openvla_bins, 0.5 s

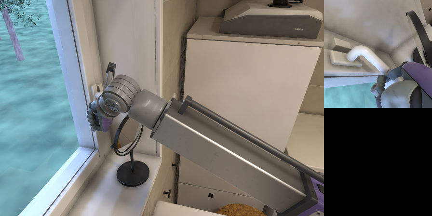R -235 16 666, -93 9 35, 36 39 85, 0, tips 33 78 94, 23 96 121, 5 29 74, -8 26 68, -19 29 64. Camera 1763, 0 -86 -51

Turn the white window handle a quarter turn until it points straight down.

131 117 154 121 146 144 0 128 128 128 130 135 124 128 128 128 128 128 128 128 128 128
